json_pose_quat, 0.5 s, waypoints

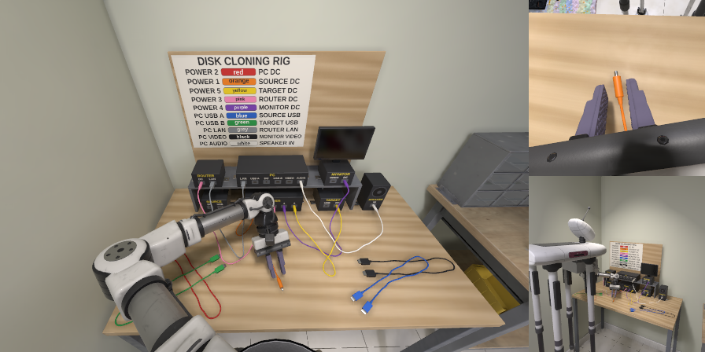R 564 21 53, -54 -32 -78, -49 87 -2, 23. Base. Camera 255 14 673, 78 13 -61, 16 -99 0
{"arm": {"position": [0.564, 0.021, 0.053], "rotation": [0.320, 0.235, -0.913, 0.092], "gripper": 0.023}, "base": [0.000, 0.000, 0.000]}

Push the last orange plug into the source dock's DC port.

{"arm": {"position": [0.559, 0.016, 0.015], "rotation": [0.321, 0.225, -0.916, 0.088]}}
